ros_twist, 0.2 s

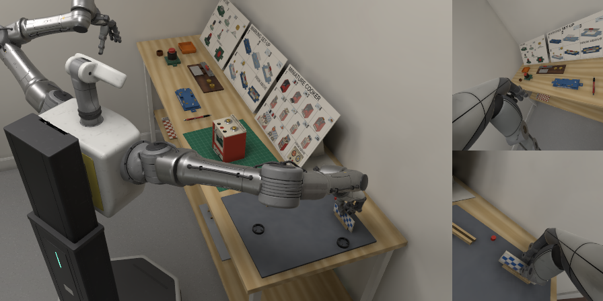R 515 -686 59, -1 0 -100, 84 -55 -1, 0, tips 17 41 134, 26 57 136, 6 58 135, -11 44 69. L 465 379 378, 0 0 -100, -95 -32 0, 104, tips 9 10 133, 25 -112 135, 6 -113 135, -11 -113 131. Base. Camera -575 -926 1148, 64 44 -63, 59 -81 3

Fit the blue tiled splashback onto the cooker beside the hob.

right_twist: {linear: {x: 0.000, y: 0.000, z: 0.017}, angular: {x: 0.00, y: 0.00, z: 0.00}}
right_gripper: {position: 0.000}
right_thumb: {thumb_x: 0.001, thumb_y: -0.001, thumb_z: 0.005}
right_index: {index_x: 0.000, index_y: 0.000, index_z: 0.000}
right_middle: {middle_x: 0.000, middle_y: 0.000, middle_z: 0.000}
right_ring: {ring_x: 0.000, ring_y: 0.000, ring_z: -0.013}
left_twist: {linear: {x: 0.000, y: 0.000, z: 0.000}, angular: {x: 0.00, y: 0.00, z: 0.00}}
left_gripper: {position: 0.104}
left_thumb: {thumb_x: 0.000, thumb_y: 0.000, thumb_z: 0.000}
left_index: {index_x: 0.000, index_y: 0.000, index_z: 0.000}
left_middle: {middle_x: 0.000, middle_y: 0.000, middle_z: 0.000}
left_ring: {ring_x: 0.000, ring_y: 0.000, ring_z: 0.000}
cmd_vel: {linear: {x: 0.000, y: 0.000}, angular: {z: 0.00}}
